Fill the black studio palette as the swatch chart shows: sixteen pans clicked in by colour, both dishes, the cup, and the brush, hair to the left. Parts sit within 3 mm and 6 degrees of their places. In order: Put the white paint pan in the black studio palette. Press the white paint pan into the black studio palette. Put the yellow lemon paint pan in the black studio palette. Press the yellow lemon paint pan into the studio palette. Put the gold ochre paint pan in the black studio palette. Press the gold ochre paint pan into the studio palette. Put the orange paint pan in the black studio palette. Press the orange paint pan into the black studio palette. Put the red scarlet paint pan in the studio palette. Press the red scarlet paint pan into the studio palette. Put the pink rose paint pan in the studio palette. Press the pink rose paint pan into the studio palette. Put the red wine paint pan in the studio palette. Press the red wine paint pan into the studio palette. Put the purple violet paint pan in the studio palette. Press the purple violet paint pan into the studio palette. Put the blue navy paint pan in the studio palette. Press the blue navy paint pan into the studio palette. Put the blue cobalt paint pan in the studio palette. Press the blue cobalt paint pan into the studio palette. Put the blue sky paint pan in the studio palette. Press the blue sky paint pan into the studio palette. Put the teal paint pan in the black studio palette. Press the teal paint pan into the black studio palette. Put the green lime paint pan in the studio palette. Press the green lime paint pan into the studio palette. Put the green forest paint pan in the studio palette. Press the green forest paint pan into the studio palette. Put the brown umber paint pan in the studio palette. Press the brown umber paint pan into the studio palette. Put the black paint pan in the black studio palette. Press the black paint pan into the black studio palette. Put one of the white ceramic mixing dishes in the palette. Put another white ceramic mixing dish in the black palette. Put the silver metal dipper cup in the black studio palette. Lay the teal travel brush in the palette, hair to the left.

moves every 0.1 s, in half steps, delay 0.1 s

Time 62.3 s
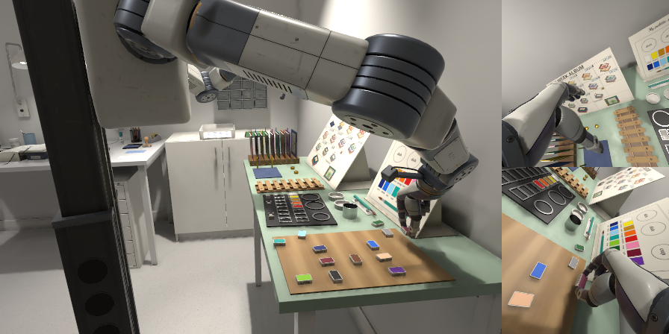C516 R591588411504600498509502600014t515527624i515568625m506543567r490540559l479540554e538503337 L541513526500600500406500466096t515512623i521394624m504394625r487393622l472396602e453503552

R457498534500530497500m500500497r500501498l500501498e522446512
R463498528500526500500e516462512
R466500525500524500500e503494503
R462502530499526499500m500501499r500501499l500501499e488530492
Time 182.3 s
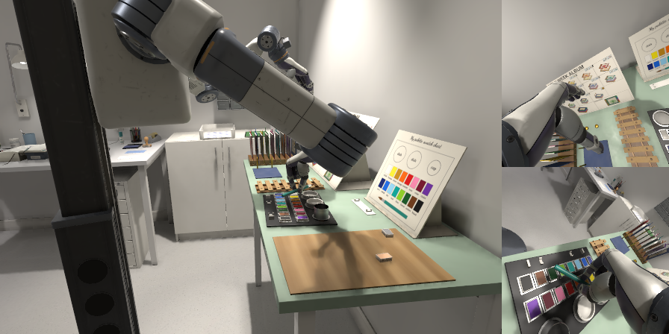C516 R532581465500600501434499575000t515536624i516556625m507545563r490543556l478541551e534524370 L541513526500600500406500466096t515512623i521394624m504394625r487393622l472396602e453503552

R445502498499440501500
R445506498497440500500
R448512498499440499500
R453522498500440500500
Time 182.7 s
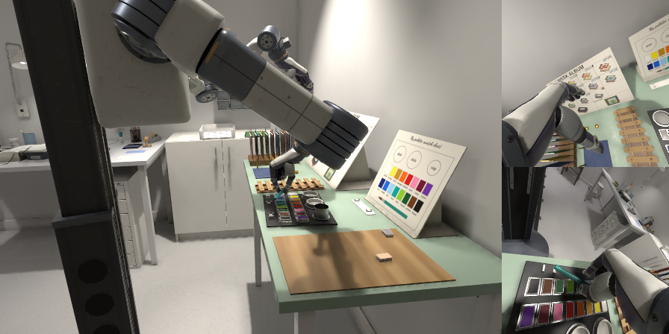C516 R520582464500600500408500539000t515536624i516556625m507545563r490543556l478541551e534524379 L541513526500600500406500466096t515512623i521394624m504394625r487393622l472396602e453503552

R460532499500444500500
R476538499500462500500
R490538499499482499500
R499524499
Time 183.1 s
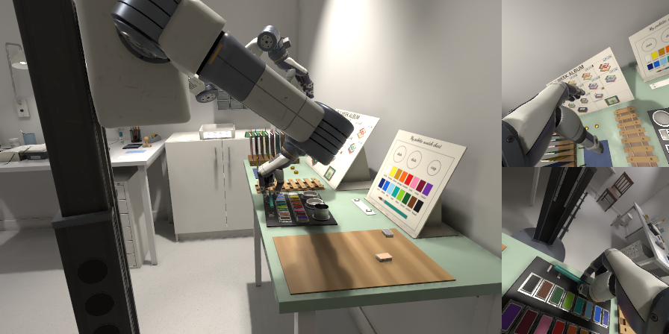C516 R512588464500600501400500502000t515536624i516556625m507545563r490543556l478541551e531525388 L541513526500600500406500466096t515512623i521394624m504394625r487393622l472396602e453503552

R501508499
hold
hold
R497502500500504500500
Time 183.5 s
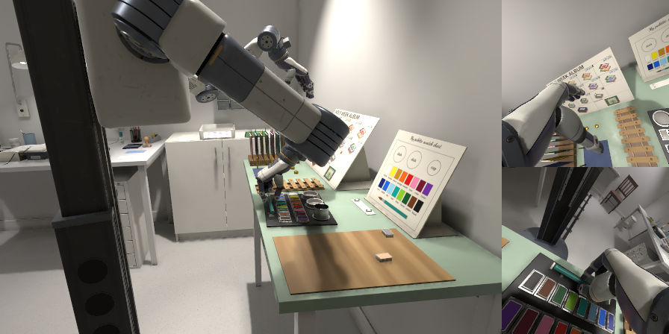C516 R512591464501600500400501500000t515536624i516556625m507545563r490543556l478541551e530526390 L541513526500600500406500466096t515512623i521394624m504394625r487393622l472396602e453503552

R497504500500506500500
R497510500
R500516500
R500516500
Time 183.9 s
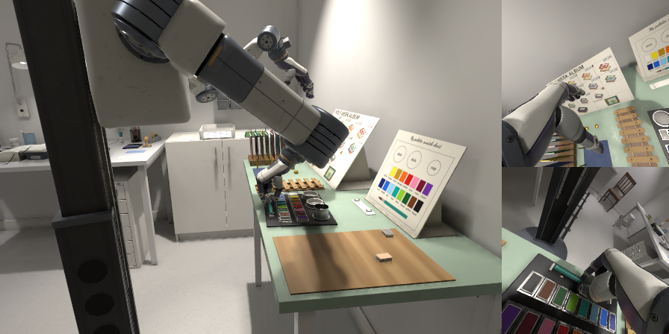C516 R511592464501600500400501502000t515536624i516556625m507545563r490543556l478541551e530526389 L541513526500600500406500466096t515512623i521394624m504394625r487393622l472396602e453503552

R500512500
hold
R500502500
hold
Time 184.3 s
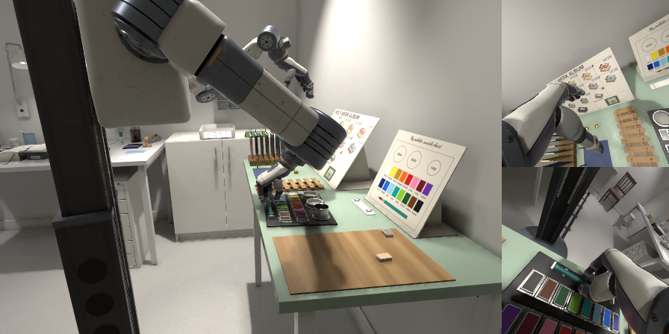C516 R511594464501600500400501502000t515536624i516556625m507545563r490543556l478541551e529527389 L541513526500600500406500466096t515512623i521394624m504394625r487393622l472396602e453503552

hold
Rt501507498i501494498
Rt499500500i500500501
Rt500498500i500502500
Rt500496500i499504500
Ri499505499
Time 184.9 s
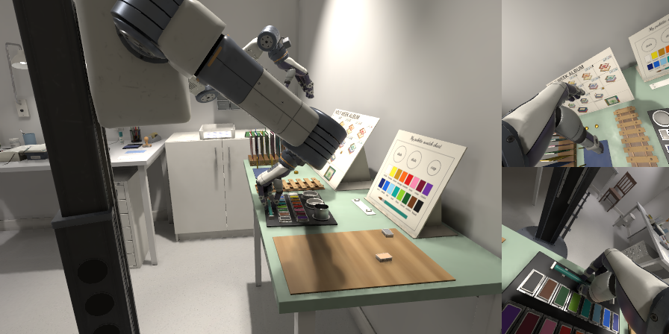C516 R511594464501600500400501502001t515534624i516557626m507545563r490543556l478541551e529527389 L541513526500600500406500466096t515512623i521394624m504394625r487393622l472396602e453503552

Rt500497500
hold
Ri499503501
R500500500
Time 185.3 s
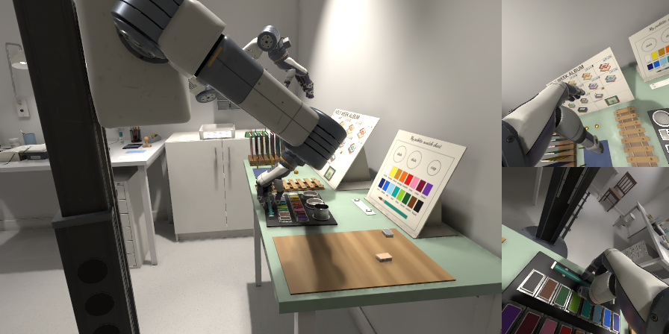C516 R511594464501600500400501502006t515531624i516561625m507545563r490543556l478541551e529527389 L541513526500600500406500466096t515512623i521394624m504394625r487393622l472396602e453503552

R500498500t501498500
R500492500i500502500e507492498
R500480500t500499500i500499500e511488497
R501464501t500501500i500500499m500499504r500498504l500500502
R500448500i500501500l500499503
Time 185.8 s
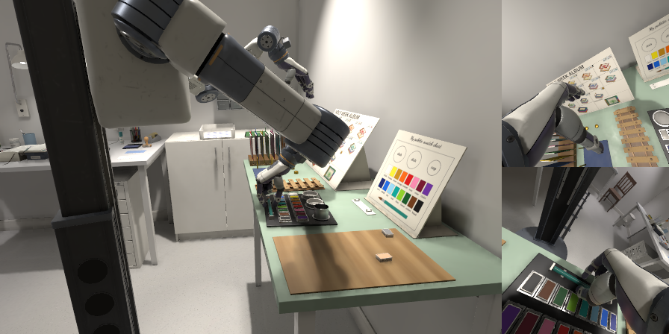C516 R511591464501600500400501502009t515530624i515562625m507545563r490543556l478541551e530526389 L541513526500600500406500466096t515512623i521394624m504394625r487393622l472396602e453503552

R501454499i500501500m500499508r500498507l501498506
R500476500t499500500m499500505r500500504
Rr500500504l500500503
Rm500500502r500500502l500500502
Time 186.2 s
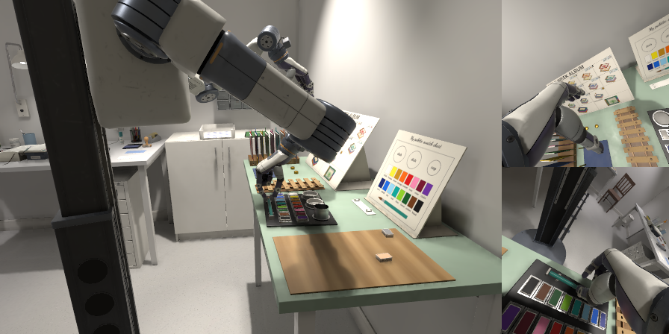C516 R511584464501600500400501502008t515531624i515563625m506544570r490541562l479539557e533523388 L541513526500600500406500466096t515512623i521394624m504394625r487393622l472396602e453503552

Rm500500502r500500502l500500502
R500492500500502500500t500487500i499512500m500500502r500500502
R500474500t500475500i499524500m500500502
R503450494500510500500t501471500i500529500m500500502r500499501
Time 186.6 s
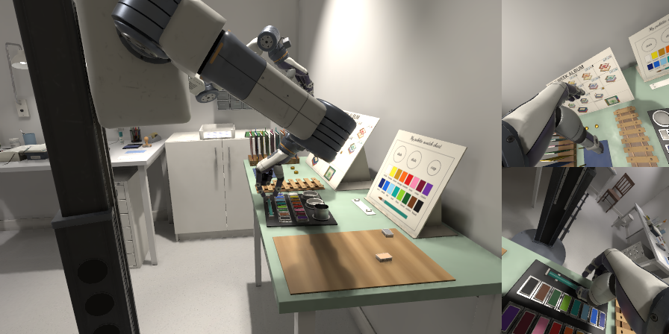C516 R511583464501600500400501503016t515525624i515569626m506544572r490541565l479539559e533523388 L541513526500600500406500466096t515512623i521394624m504394625r487393622l472396602e453503552

R505430486500524500500t500479500r500499501
R512424470500536503500m500500501e527478432
R519430447500540503500
R526446428500540500500
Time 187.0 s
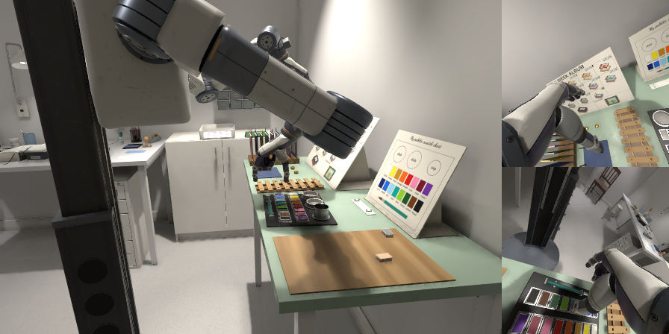C516 R513568460500600500402500522054t515500624i515594625m506544574r490540566l479539559e537520380 L541513526500600500406500466096t515512623i521394624m504394625r487393622l472396602e453503552

R525462417500538500500
R526472413499538501500
R528474414499538501500
R529474413499540501500
